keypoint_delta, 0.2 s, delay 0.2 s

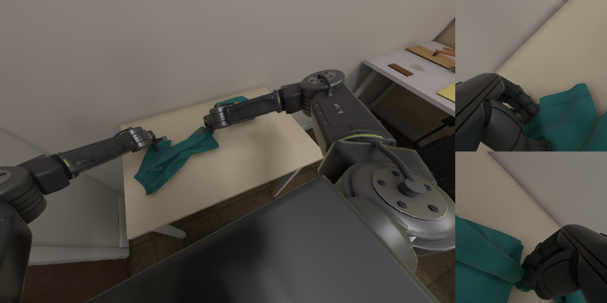R -80 547 466, -2 100 4, -44 -5 90, 0, tips 11 39 102, 18 46 106, 3 49 106, -11 40 102, -24 42 92. L -334 585 410, -2 100 3, 41 3 -91, 33, tips 12 -14 105, 17 -61 105, 4 -60 105, -11 -60 102, -23 -64 92. Base. Camera 599, 0 84 54, 100 0 0

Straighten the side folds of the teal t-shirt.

R500500500t506526484i498481491m501488494r500500500l500501500 L498503500496499512507500487t500494500i500508500m500508500r500510500l500508500 B500500500
